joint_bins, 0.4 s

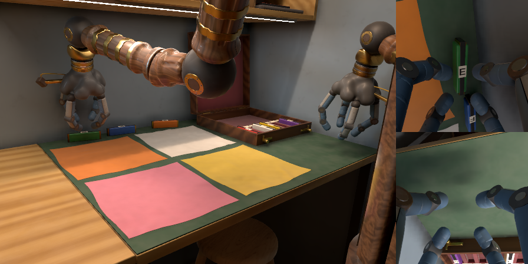R joints -19 -25 32 138 11 -98 -50, 405 -374 73, 27 -7 -96, 69 71 14, 60, tips 0 -40 179, 40 0 179, 0 40 179, -39 0 179. L joints -27 33 54 86 -16 -89 -163, 790 327 67, 33 -3 -94, 67 71 21, 45, tips 0 33 177, 32 0 177, 0 -32 177, -31 0 176. Torso joints 449. Base. Camera -223 471 324, 85 -46 -28, -47 -88 3

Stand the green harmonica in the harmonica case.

128 128 128 128 128 128 128 78 128 128 128 128 128 128 128 128 128 128 128 128 131 127 123 126 130 128 130 68 128 128 128 128 128 128 128 128 128 128 128 128 128 128 128 128
